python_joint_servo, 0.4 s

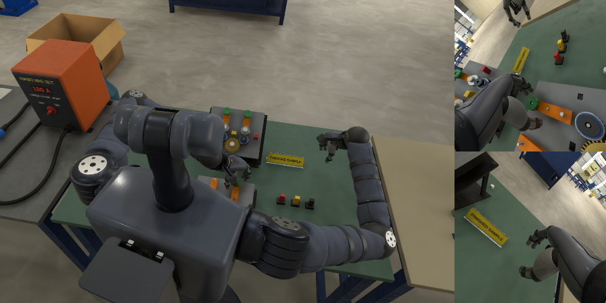R joints 48 50 -35 90 62 -71 3, 620 -324 132, 0 0 -100, 94 34 0, 48, tips 15 15 124, 24 78 126, 6 78 125, -10 40 65, -21 39 59. L joints 85 22 -104 127 39 -72 82, 394 -37 89, 0 0 -100, -84 55 0, 60, tips 15 -9 125, 24 -84 126, 6 -84 125, -10 -40 66, -22 -39 59. Torso joints 722. Base. Camera -210 -192 938, 64 21 -74, 35 -94 4
right.servo_j([0.843, 0.873, -0.611, 1.566, 1.074, -1.246, 0.046])
right.gripper.move(0.048)
right.move_thumb(0.015, 0.015, 0.124)
right.move_index(0.024, 0.078, 0.126)
right.move_middle(0.006, 0.078, 0.125)
right.move_ring(-0.010, 0.040, 0.065)
right.move_little(-0.021, 0.039, 0.059)
left.servo_j([1.490, 0.388, -1.816, 2.215, 0.689, -1.253, 1.440])
left.gripper.move(0.060)
left.move_thumb(0.015, -0.009, 0.125)
left.move_index(0.024, -0.084, 0.126)
left.move_middle(0.006, -0.084, 0.125)
left.move_ring(-0.010, -0.040, 0.066)
left.move_little(-0.022, -0.039, 0.059)
torso.move(0.722)
base.move(0.000, 0.000, 0.000)

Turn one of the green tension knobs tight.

right.servo_j([0.844, 0.873, -0.611, 1.567, 1.073, -1.246, 0.046])
right.move_index(0.023, 0.079, 0.125)
left.servo_j([1.432, 0.262, -1.766, 2.187, 0.693, -1.594, 1.784])
left.gripper.move(0.047)
left.move_thumb(0.015, -0.015, 0.125)
left.move_index(0.024, -0.077, 0.126)
left.move_middle(0.006, -0.076, 0.126)
left.move_little(-0.021, -0.039, 0.059)
base.move(0.000, 0.000, -0.001)
